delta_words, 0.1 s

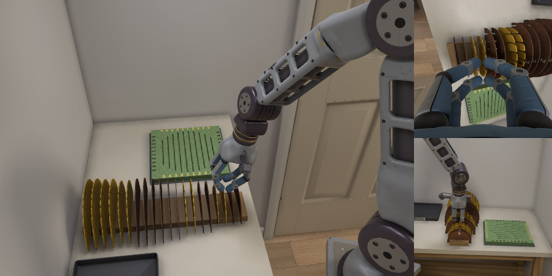R 47 739 711, -29 96 -4, -95 -29 -12, 3, tips 18 -11 145, 18 8 145, -18 9 145, -18 -9 145. Base. Camera 854, 0 64 77, 100 0 0

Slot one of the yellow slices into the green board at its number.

R right 0 open 4t500499501i500504501m500503501r500497501 B500500500
